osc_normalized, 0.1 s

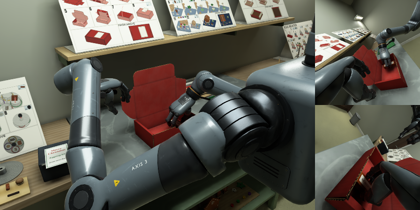R 563 -22 34, 34 0 -94, 0 100 0, 30, tips 17 23 123, 26 70 125, 6 69 125, -14 43 57. L 556 232 203, 16 -32 -94, -39 85 -35, 45, tips 17 -16 124, 26 -78 125, 6 -78 125, -13 -40 67. Base. Camera -172 525 555, 77 -47 -42, -54 -84 -5

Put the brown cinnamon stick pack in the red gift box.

[-0.005, -0.001, -0.010, 0.000, 0.000, 0.000, 0.68, 0.000, 0.000, 0.000, 0.000, 0.000, 0.000, 0.000, 0.000, 0.000, 0.000, 0.000, 0.000, 0.000, 0.000, 0.000, 0.000, 0.000, 0.000, 0.05, 0.000, 0.000, 0.000, 0.000, 0.000, 0.000, 0.000, 0.000, 0.000, 0.000, 0.000, 0.000, 0.000, 0.000, 0.000]
